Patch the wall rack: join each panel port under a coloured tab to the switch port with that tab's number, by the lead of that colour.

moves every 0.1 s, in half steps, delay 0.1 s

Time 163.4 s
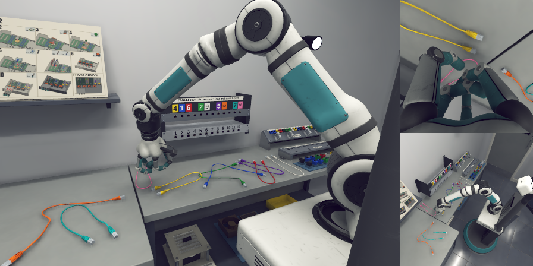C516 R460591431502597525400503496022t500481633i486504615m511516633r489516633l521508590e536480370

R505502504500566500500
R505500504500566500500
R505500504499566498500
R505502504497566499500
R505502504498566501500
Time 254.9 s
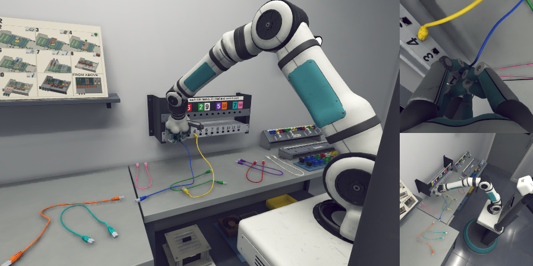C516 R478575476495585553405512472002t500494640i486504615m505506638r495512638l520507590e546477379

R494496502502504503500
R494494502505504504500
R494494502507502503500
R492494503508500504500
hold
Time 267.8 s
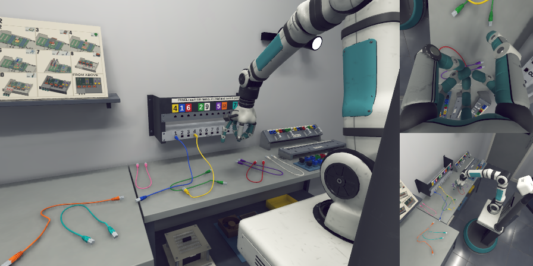C516 R543567458493598521527482594022t500481633i564479654m511515632r489516633l501500634e578462358

Ri479507499l512504485
Ri479507498l511504485
R502502499i480506496l509503485
R492520498493500493500i480506495l506502488
R482540498485500486500i481506493l503501490
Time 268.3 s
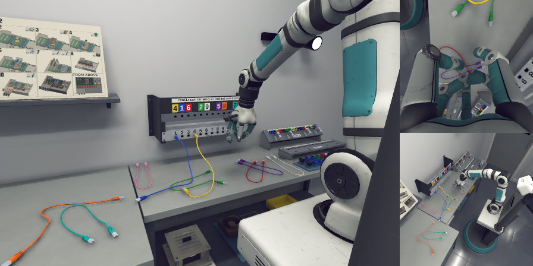C516 R543568458494598520527482595022t500481633i530490652m511516633r489516633l519506611e578462358

R476552497482500481500i481506492l501500492
R476552497482500481500i482506491l500500493
R478550496482502483500i483506489l500500493
R478550496482502483500i484505488l499500493
R478550496480502482500i485505487l499500494
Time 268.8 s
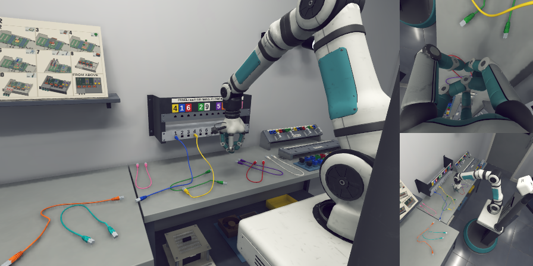C516 R537582457510599504526494596022t500481633i503499639m511516633r489516633l521507599e569467373

R479548497483502482500i486505486l499500496
R489530498490502490500i487504486
R498508497i491503488
Ri494502490
Ri496502491
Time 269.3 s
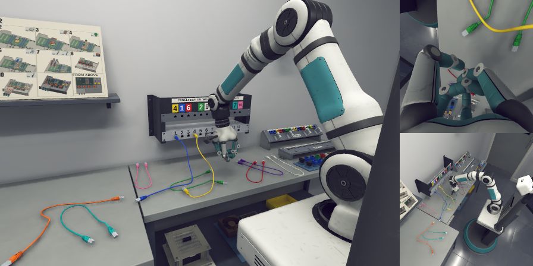C516 R534590456521598494527500596022t500482633i486504622m511516633r488516633l520507593e561474384

Ri496501491
Ri496501491
Ri496501490
Ri496501490
Ri496501490
hold
R502502499
R496520491i495501492
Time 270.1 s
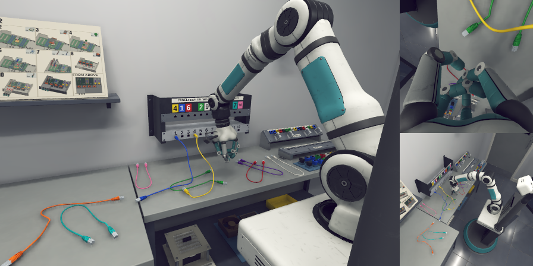C516 R534590456520598494527500596022t500481633i486505615m511516633r488516633l520507590e561474384

R491538480
R488546475
R489546476
R490546478
R491544480500502500500
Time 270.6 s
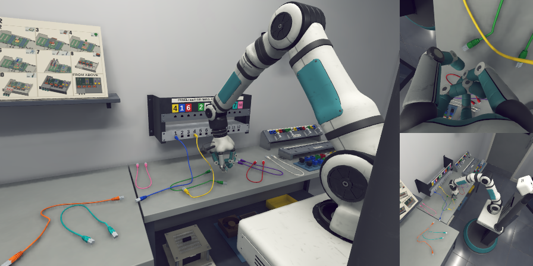C516 R531599452521598494527500596022t500481633i486505615m511516633r488516633l520507590e558476385

R496538483
R502532489
R507528493
R509522496
R506516498
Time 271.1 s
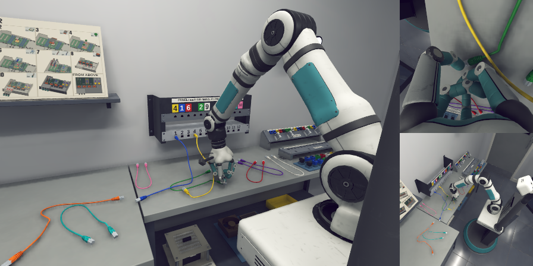C516 R530610448521598494527500596022t500481633i486505615m511516633r488516633l520507590e555479388

R504512499
R503510498
R502508499
R502506499
hold
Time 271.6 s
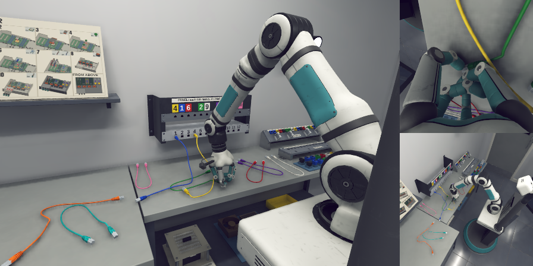C516 R530614448521598494527500596023t500481633i486505615m511516633r488516633l520507590e555480390

R498500501
R494500502
R489500502
R488498503
R486498505
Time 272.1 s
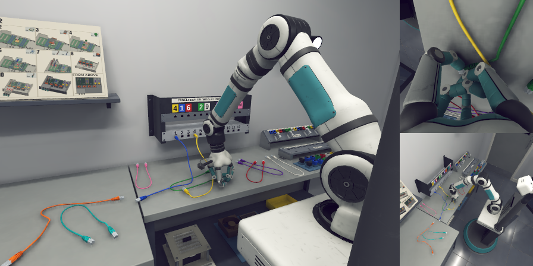C516 R528614449521598494527500596022t500481633i486505615m510515632r488516633l520507590e554481391

R488500503
R488500503
R488498503
hold
R499498498
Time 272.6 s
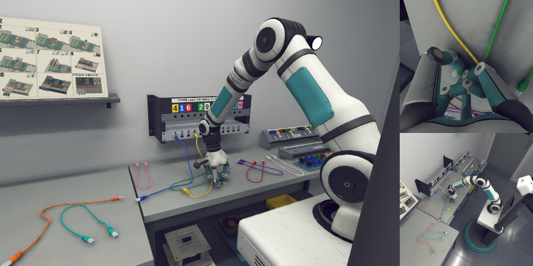C516 R525614450521598494528500596022t500481633i486505615m510515632r488516633l520507590e552482391

hold
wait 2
Rt500510507m495493501r505493501
Rt500515502
R503500501t500520492m495493501r505493501
Rt500502503m495493500r506492499
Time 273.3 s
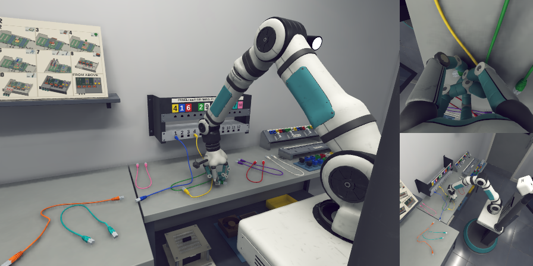C516 R524613449521598494527500596010t500490636i486505615m508511633r491513635l520507590e552482391

Rt500517495m495492498r504490498
Rt500520489m495491498r504489497
Rt500524480m495489495r504488495
Rm495487492r505485492
hold
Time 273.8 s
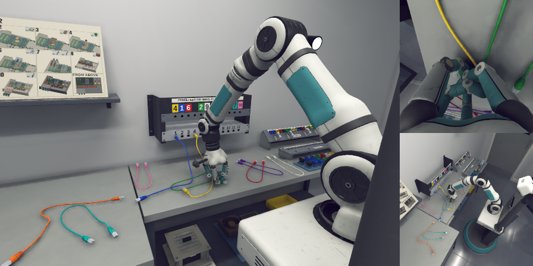C516 R524613449520598494527500596006t500495639i486505615m505510638r492515640l520507590e552482391

hold
R507508503t500515487r504487493
R507504503501500502500m495488493
R507498503
R504492502r504488493
R500484500
R497480499
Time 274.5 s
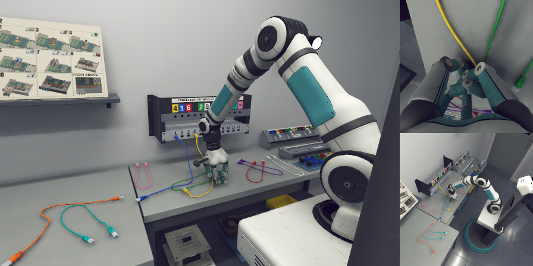C516 R524612450520598494527500596006t500495639i486505615m505510639r492514640l520507590e552482391

R497480499
R498482501
hold
hold
R502498499
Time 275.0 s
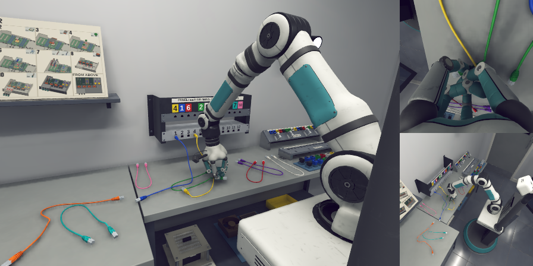C516 R523608450520598494527500596005t500495639i486505615m505510639r492514640l520507590e553480389

hold
hold
hold
R511496505498498501500
R521494510498496501500
R533494516501494502500
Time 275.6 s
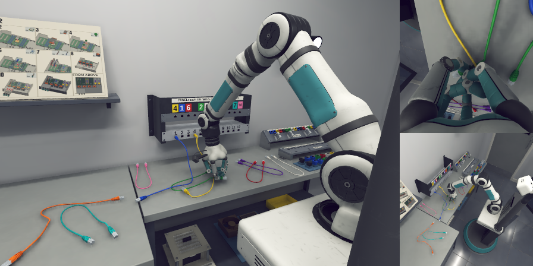C516 R523608450520598494527500596005t500494639i486505615m505509639r492514640l520507590e553480389

R541492521502490503500
R552486527502488503500
R560482532502484503500
R561476536506482506500
R560470539507480507500
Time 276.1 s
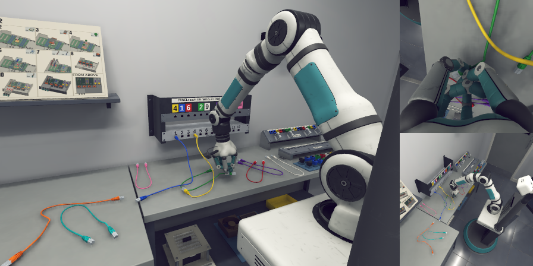C516 R533606457518598497519500598005t500495640i486505615m505510639r492514640l520507590e559478390

R559462540510478508500
R557456541512476511500
R554444541513474513500
R549434540513472513500
R538424535514474510500
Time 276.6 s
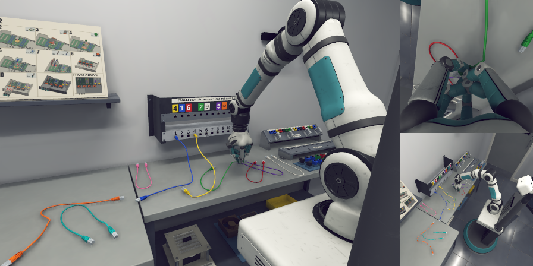C516 R550595469508599509497491600005t500494639i486505615m505509639r492514640l520507590e570472385

R531416528512474507500
R523406520511476505500
R515398514511478502500
R507394507510478500500
R503392501509480499500
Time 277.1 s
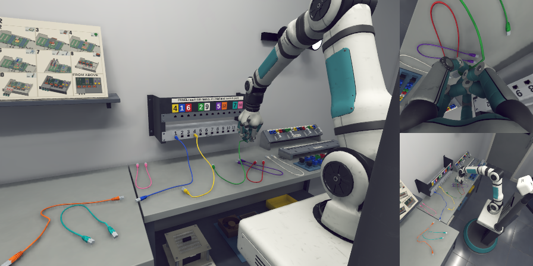C516 R556574476498598520477481595005t500494640i486505615m505509639r492514640l520507590e577466373

R501390497509480496500
R497390492509480496500
R494390487509480496500
R492390484509480496500
R491390480509478496500
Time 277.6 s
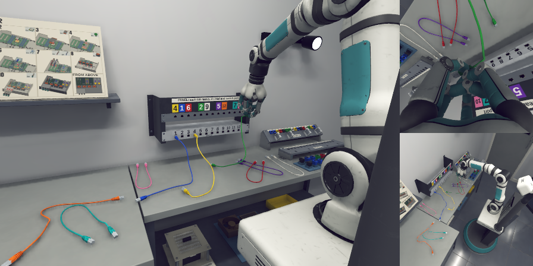C516 R556542476496596529457472586005t500495639i486505615m505510639r492514640l520507590e579462360

R490392478509478496500
R490392475509478496500
R489396473509478496500
R490408475508480497500
R492424481508484497500
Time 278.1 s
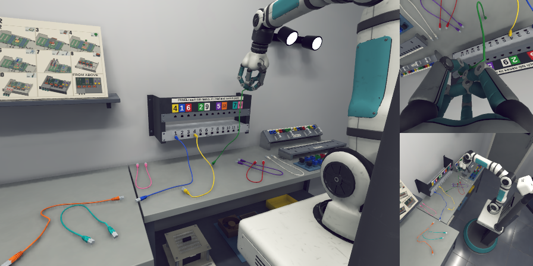C516 R552514470493593536439467572005t500494639i486505615m505509639r492514640l520507590e582461349

R494442487505488497500
R496458491503492498500
R501478494
R503492498501498502500
hold
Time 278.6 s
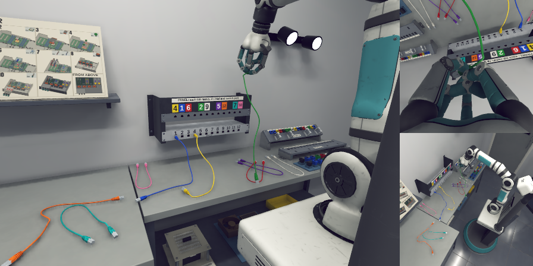C516 R551500467491591539432466564005t500494640i486505615m505509639r492514640l520507590e582461346

hold
R502500499
hold
R502500499
R502500499
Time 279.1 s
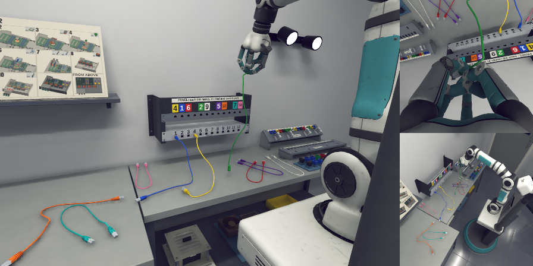C516 R551500467490591539432465564005t500495640i486505615m505509639r492514640l520507590e582461345

hold
hold
R502498499
hold
hold
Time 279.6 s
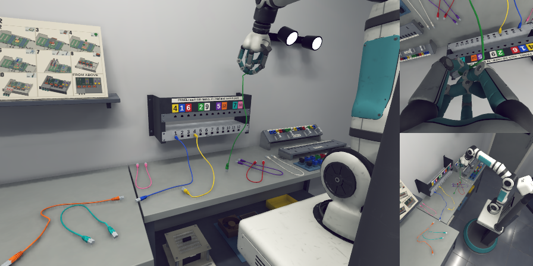C516 R550500467490591539432465564005t500495639i486505615m505509639r492514640l520507590e582461345

hold
hold
hold
hold
hold
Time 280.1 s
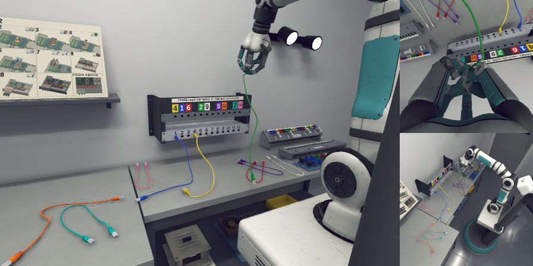C516 R550500467490591539432465564005t500494640i486505615m505509639r492514640l520507590e582461345

hold
hold
hold
hold
hold
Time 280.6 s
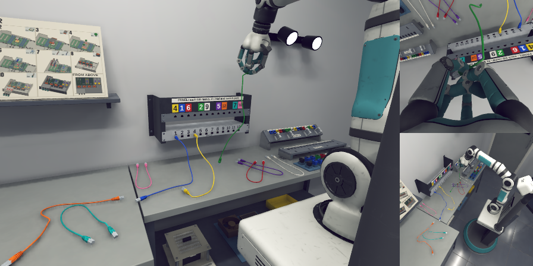C516 R550500467490591539432465564005t500495640i486505615m505509639r492514640l520507590e582461345

hold
hold
hold
hold
hold
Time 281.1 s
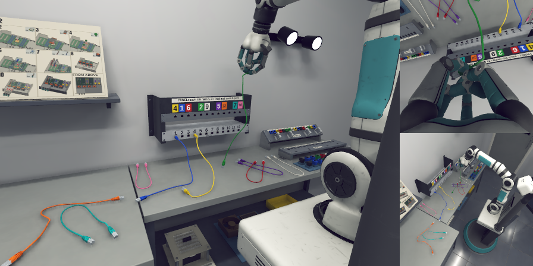C516 R550500467490591539432465564005t500494639i486505615m505509639r492514640l520507590e582461345

hold
hold
hold
hold
hold
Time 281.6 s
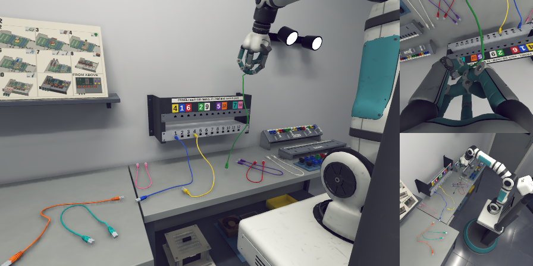C516 R550500467490591539432465564005t500494640i486505615m505509639r492514640l520507590e582461345

hold
hold
hold
hold
hold
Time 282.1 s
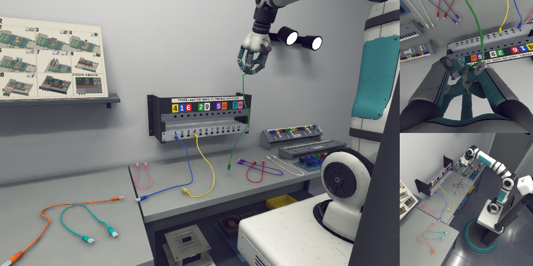C516 R550500467490591539432465564005t500495639i486505615m505509639r492514640l520507590e582461345

hold
hold
hold
hold
hold
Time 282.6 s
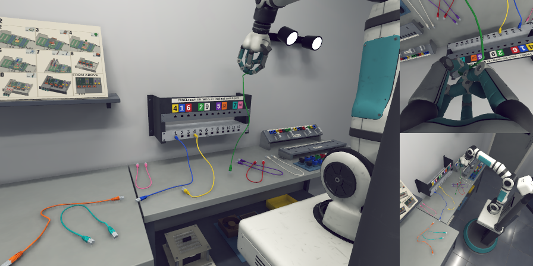C516 R550500467490591539432465564005t500494639i486505615m505509639r492514640l520507590e582461345

hold
hold
hold
hold
hold
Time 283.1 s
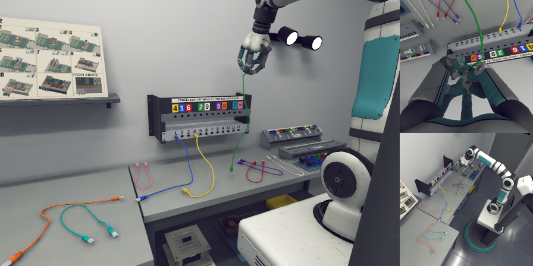C516 R550500467490591539432465564005t500494640i486505615m505509639r492514640l520507590e582461345

R497496495
R489494491
R481490486499498503500
R476488482
R470486477501496504500
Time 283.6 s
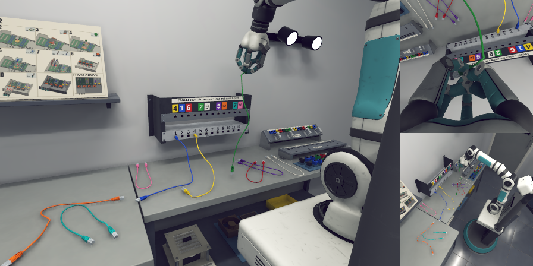C516 R548499465489591539431465564005t500495639i486505615m505509639r492514640l520507590e582461345

R463484474501496504500
R453484469499496506500
R446484467497496507500
R438484462497496507500
R431486459498494508500
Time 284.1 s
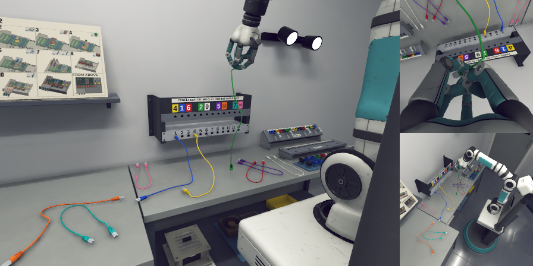C516 R536495458485591538431462562005t500494639i486505615m505509639r492514640l520507590e583460342

R422488456498494508500
R417488452496494508500
R413488450496494508500
R411492451494494509500
R410496452494496509500
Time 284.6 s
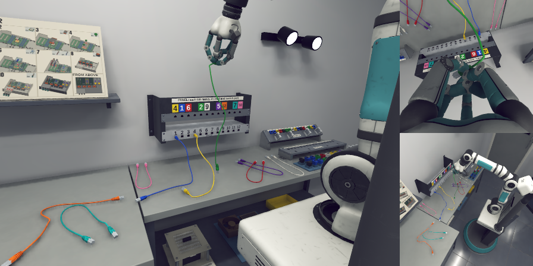C516 R514492446477591535430459559005t500494639i486505615m505509639r492514640l520507590e583460342

R410502452494496509500
R414508452494496509500
R421514455493496507500
R428520462493496504500
R436524466493496504500
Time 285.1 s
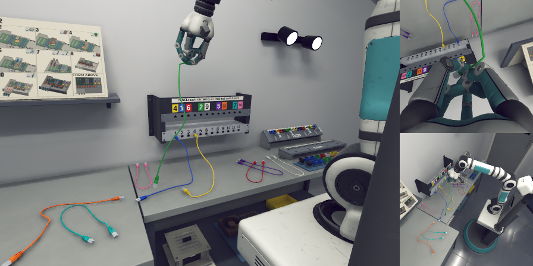C516 R490494433470591529431458559005t500495639i486505615m505509639r492514640l520507590e580461345

R444528468493496504500
R451526470492498503500
R459526475
R467526479496498501500
R477524484
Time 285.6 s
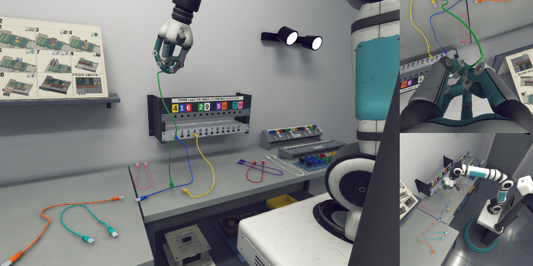C516 R474501424468592524431460560005t500495639i486505615m505509639r492514640l520507590e575461349

R483524490496500501500
R493522493
R498522497
R502516499499500498500
R503512498
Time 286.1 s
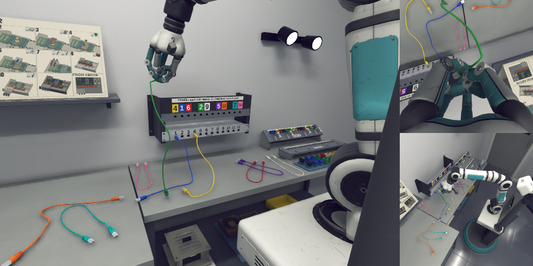C516 R470508422468592521430462561005t500494639i486505615m505509639r492514640l520507590e572461350

hold
hold
hold
R503498501
hold
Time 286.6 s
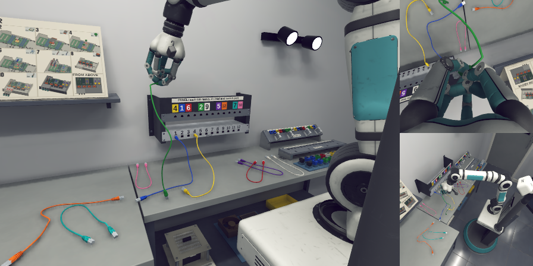C516 R470510422469593521430463561005t500495639i486505615m505509639r492515640l520507590e572462350

R504496502
hold
hold
hold
R494488494501500502500
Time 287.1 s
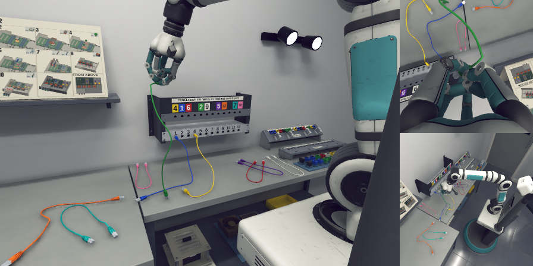C516 R470510422469593521430463561005t500495639i486505615m505509639r492514640l520507590e572462350

R486476490
R482472488499498503500
R482472488501498504500
R486476490
R491482494499500503500
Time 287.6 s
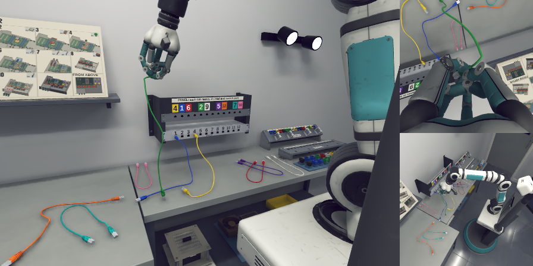C516 R465504420467592521430461560005t500495639i486505615m505509639r492514640l520507590e570462351

R495492496
R502500499
R512508504
R524514510501498497500
R533518516502496496500
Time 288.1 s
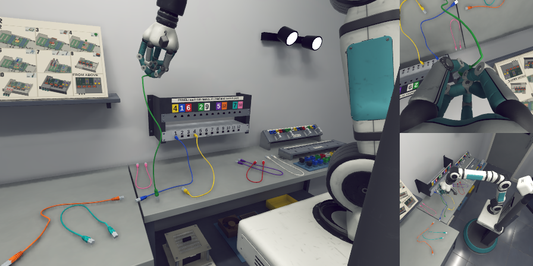C516 R465504420466592520430461560005t500495639i486505615m505509639r492515640l520507590e570462351

R538522520504496495500
R542524522504494495500
R545530527504492492500
R547540533505486489500
R548548542505480487500
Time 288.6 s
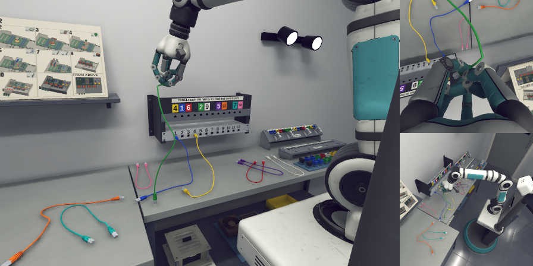C516 R475512426470593522425463555005t500495639i486505615m505509639r492514640l520507590e573461350

R549552547507474486500
R550554548508472487500
R547558548510470486500
R544564550510464483500
R539570551510456483500
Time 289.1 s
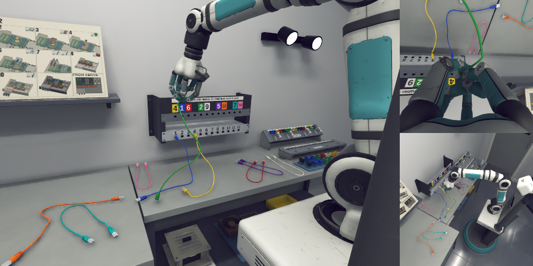C516 R487527439477595522409471531005t500495639i486505615m505509639r492514640l520507590e573462352

R535574551512448482500
R532576551511444481500
R529578550511444481500
R521580553512444482500
R510578554513444484500
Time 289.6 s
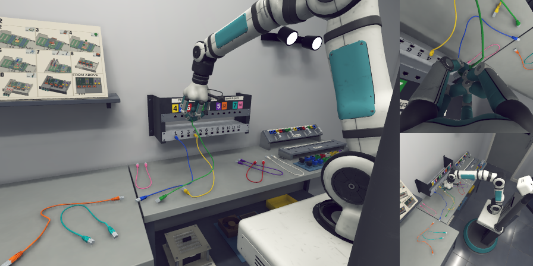C516 R495546452482596521402485487005t500495639i486505615m505509639r492515640l520507590e568464361

R496574551517448486500
R485568549517456489500
R483556543514468493500
R485544539509478496500
R486530533506488498500
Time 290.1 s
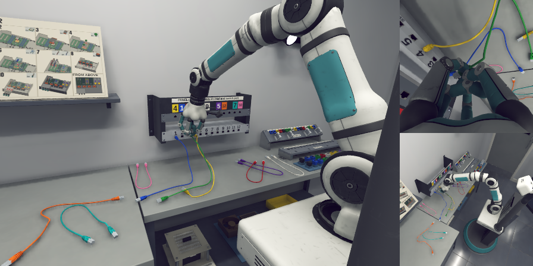C516 R492567467484595526417501444005t500495639i486505615m505509639r492514640l520507590e560469373

R489524529504496499500
R489520529503498501500
R490518528
R491514523
R496508515
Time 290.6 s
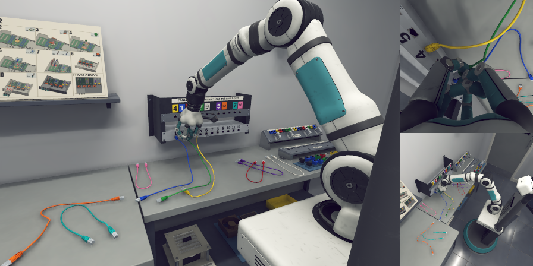C516 R489573475484595527420503441005t500495639i486505615m505509639r492514640l520507590e555475381

R498502511
R498502508
R499500506
hold
hold
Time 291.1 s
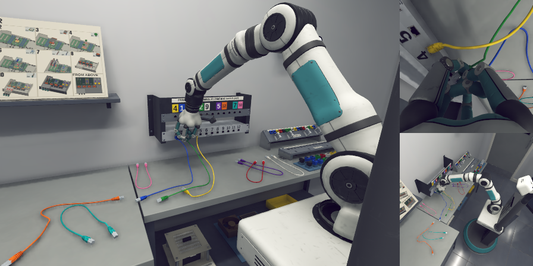C516 R487575478483595528420503441005t500495639i486505615m505509639r492515640l520507590e553477384

hold
hold
hold
hold
R502498496
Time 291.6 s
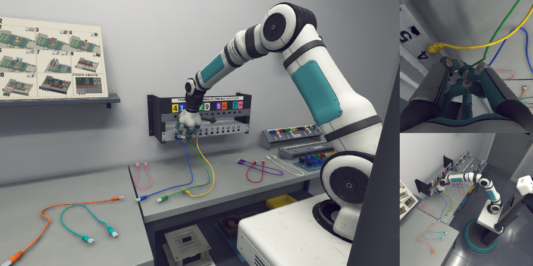C516 R487574478483595528420503441005t500495639i486505615m505509639r492514640l520507590e553477384

hold
hold
hold
hold
hold
